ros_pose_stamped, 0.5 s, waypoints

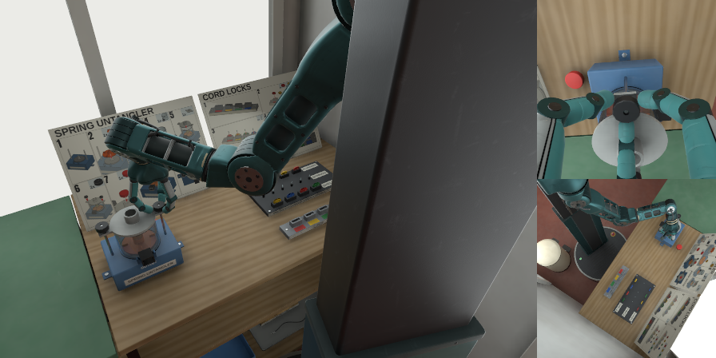R 351 355 163, -1 -1 -100, -96 26 1, 31, tips 0 -24 152, 20 11 152, -21 12 153. Base. Camera -381 247 759, 78 -18 -60, -23 -97 0
pose: {position: {x: 0.3505, y: 0.3552, z: 0.1626}, orientation: {x: 0.607, y: -0.795, z: -0.001, w: 0.006}}
gripper: {position: 0.0308}
thumb: {thumb_x: 0.0000, thumb_y: -0.0242, thumb_z: 0.1521}
index: {index_x: 0.0198, index_y: 0.0115, index_z: 0.1523}
middle: {middle_x: -0.0207, middle_y: 0.0120, middle_z: 0.1526}
base: {forward: 0.0000, left: 0.0000, turn_left: 0.000}

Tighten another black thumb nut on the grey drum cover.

pose: {position: {x: 0.3505, y: 0.3547, z: 0.1626}, orientation: {x: 0.912, y: -0.411, z: -0.001, w: 0.003}}
gripper: {position: 0.0325}
thumb: {thumb_x: 0.0000, thumb_y: -0.0243, thumb_z: 0.1521}
index: {index_x: 0.0210, index_y: 0.0125, index_z: 0.1520}
middle: {middle_x: -0.0206, middle_y: 0.0120, middle_z: 0.1527}
base: {forward: 0.0001, left: 0.0000, turn_left: 0.000}
